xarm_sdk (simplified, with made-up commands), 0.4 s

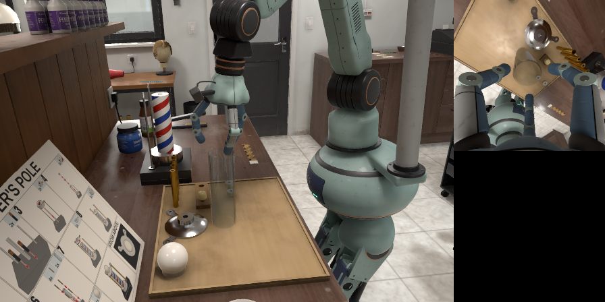R 405 265 219, 14 -3 -99, 23 -97 6, 71, tips 0 -43 146, 38 21 146, -38 22 146. Base. Camera 454 982 494, -8 -92 -39, -99 10 -3
arm.set_servo_cartesian([404.7, 265.0, 219.5, 176.3, -7.5, 14.0])
arm.set_gripper_position(425)
arm.move_thumb(0.0, -43.5, 146.0)
arm.move_index(37.8, 21.5, 146.2)
arm.move_middle(-37.9, 21.9, 146.4)
base.move(0.0, 0.0, 0.0)

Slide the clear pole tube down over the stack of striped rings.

arm.set_servo_cartesian([404.7, 265.9, 180.1, 176.4, -7.4, 13.9])
arm.set_gripper_position(432)
arm.move_thumb(0.0, -43.7, 146.1)
arm.move_index(39.0, 22.3, 146.1)
arm.move_middle(-38.4, 22.6, 146.3)
base.move(0.0, 0.1, 0.0)
